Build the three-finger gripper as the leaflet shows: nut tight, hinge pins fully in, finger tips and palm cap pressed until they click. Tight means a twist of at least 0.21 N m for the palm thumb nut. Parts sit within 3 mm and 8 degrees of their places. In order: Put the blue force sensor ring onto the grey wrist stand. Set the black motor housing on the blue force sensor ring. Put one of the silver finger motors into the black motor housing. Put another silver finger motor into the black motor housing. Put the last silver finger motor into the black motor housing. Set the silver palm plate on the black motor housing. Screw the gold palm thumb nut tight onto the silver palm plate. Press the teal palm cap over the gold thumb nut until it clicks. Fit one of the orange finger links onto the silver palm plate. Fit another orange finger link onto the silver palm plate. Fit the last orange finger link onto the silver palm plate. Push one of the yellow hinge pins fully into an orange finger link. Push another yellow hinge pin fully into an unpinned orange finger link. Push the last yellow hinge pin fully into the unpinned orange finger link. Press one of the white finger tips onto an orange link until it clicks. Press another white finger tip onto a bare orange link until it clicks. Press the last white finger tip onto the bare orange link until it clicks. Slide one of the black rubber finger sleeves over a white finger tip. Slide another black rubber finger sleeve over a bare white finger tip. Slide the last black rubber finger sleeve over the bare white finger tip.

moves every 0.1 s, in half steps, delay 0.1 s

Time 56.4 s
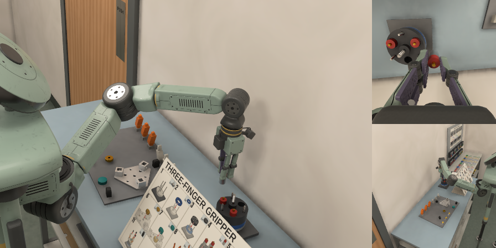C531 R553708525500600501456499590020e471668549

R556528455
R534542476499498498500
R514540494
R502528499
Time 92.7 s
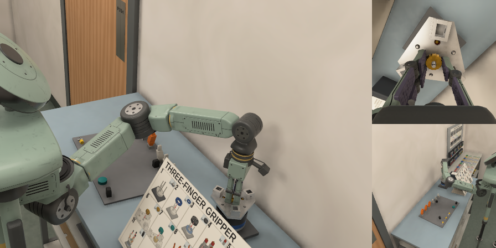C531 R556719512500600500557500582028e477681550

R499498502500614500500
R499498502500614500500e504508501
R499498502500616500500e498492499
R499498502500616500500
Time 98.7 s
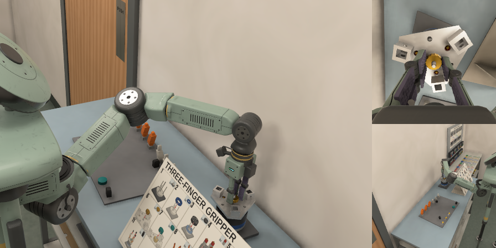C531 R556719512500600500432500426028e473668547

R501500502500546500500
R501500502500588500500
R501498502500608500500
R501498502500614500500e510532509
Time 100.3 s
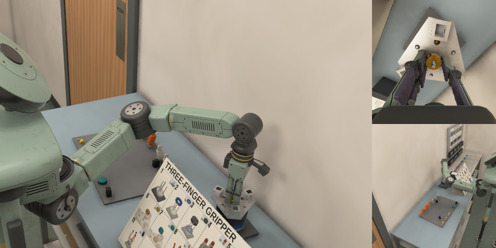C531 R556719512500600500558500582028e477680550

R499498502500614500500
R499498502500616500500e498496499
R499498502500616500500
R499498502500614500500e499504502
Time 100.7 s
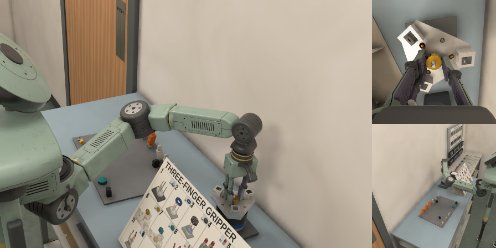C531 R556719512500600500599500513028e477680550

R499498502500614500500e498498501
R499498502500616500500e496488499
R499498502500616500500
R501498502500616500500
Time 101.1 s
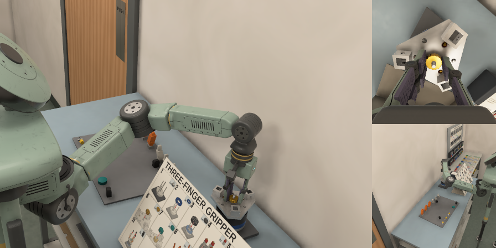C531 R556719512500600500576500435028e477680550

R501498502500612500500e501496498
R501498502500612500500e497486497
R501498502501616498500
R501496502501606498500
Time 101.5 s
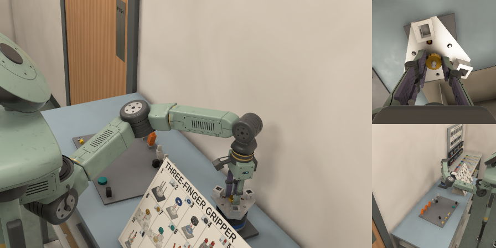C531 R556719512500600500504500400028e477680550

R501496502500568500500
R501496502500526500500
hold
hold
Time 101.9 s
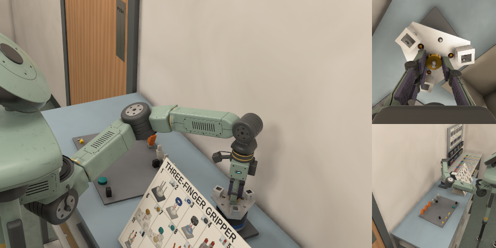C531 R556719512499600500474500404028e478682550

R501496502501500498510
R501496502501500498508
hold
R500500500500498500500
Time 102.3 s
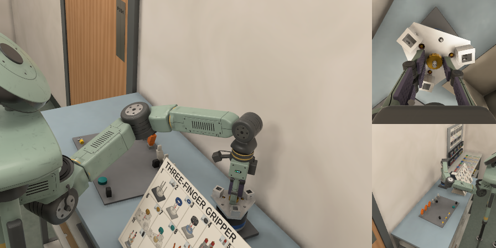C531 R556718512500600500473500404036e477682550

R500502500500492500500
R500500500500454500500
R500500500500414500500
R500500500500394500500
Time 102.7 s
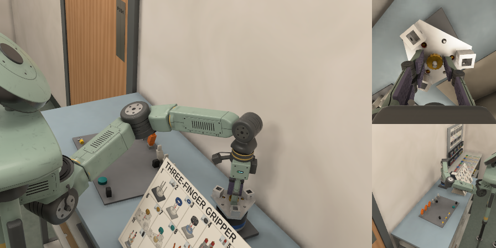C531 R556719512500600500505500400036e477680550

R500500500500390500500
R500500500500390500500
R500498500500388500500
R500500500500390500500
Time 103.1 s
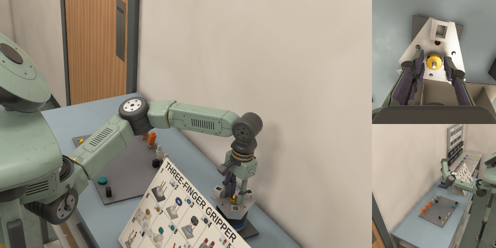C531 R556719512500600500576500435036e476676549

R500500500500390500500
R500500500500390500500
R500498500500388500500
R500500500501392498500e496492499
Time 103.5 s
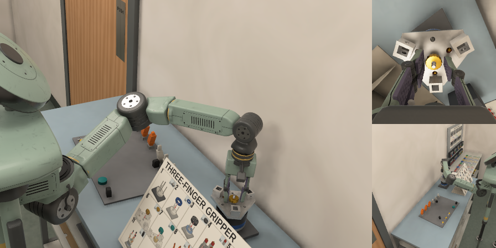C531 R556719512500600500600500509036e474671548

R500500500501392498500
R500500500500388500500e496498501
R500498500500390500500e501506502
R500500500500390500500
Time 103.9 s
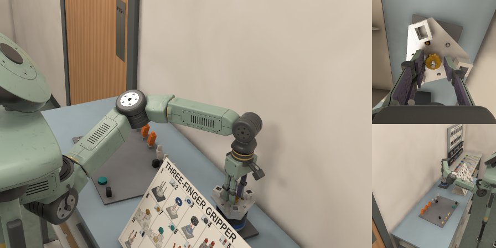C531 R556718512500600500563500578036e474671548

R500502500500388500500e500500500
R498500499500386500500e499504502
R500500500500390500500
R500500500500390500500e500502500
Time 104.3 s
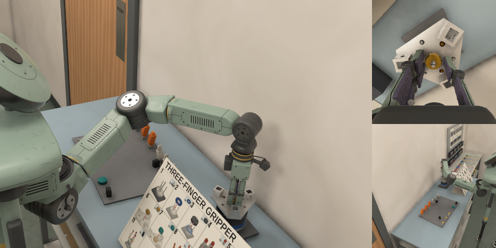C531 R556719513500600500487500599036e474670548

R500500500500390500500
R500502500500388500500e498498499
R500498500500390500500e501504502
R500500500500392500500
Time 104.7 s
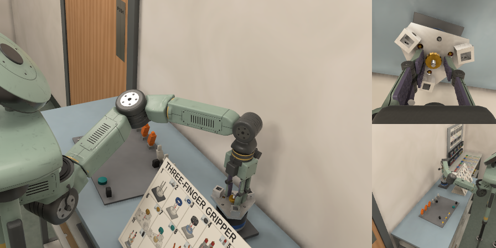C531 R556718512500600500420500560036e474670548

R500500500500390500500e502502501
R500500500500390500500e502504501
R500500500500390500500
R500500500500390500500
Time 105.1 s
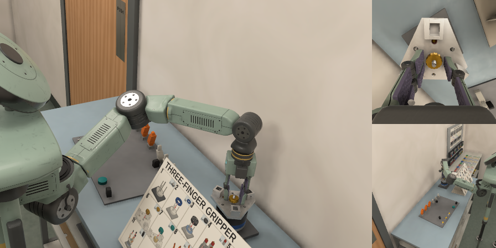C531 R556719512500600500401500484036e473670548

R500498500500396500500e500498500
R500500500500436500500e505516505
R500502500500476500500
R500500500
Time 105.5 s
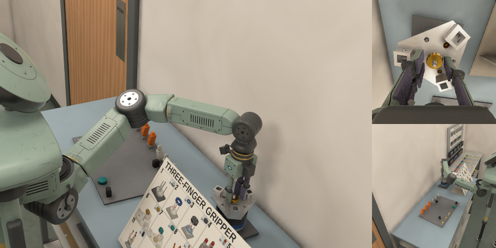C531 R556719512500600500421500438036e473670548

R500498500500500500481
hold
hold
hold
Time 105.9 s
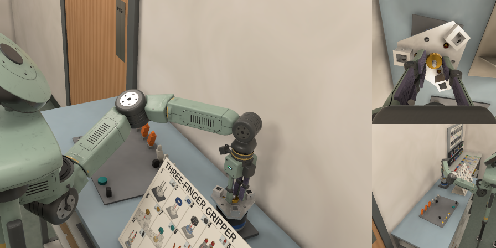C531 R556718512500600500421500438029e473670548

hold
hold
R502500501500508500500
R502500501500546500500
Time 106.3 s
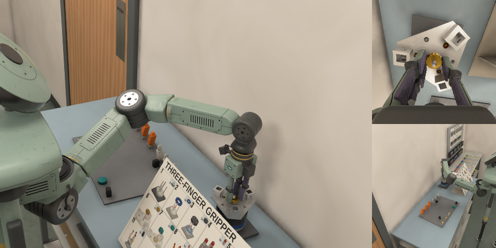C531 R556718512500600500420500440028e473670548

R502500501500586500500
R502500501500606500500
R502500501500612500500
R502500501500614500500
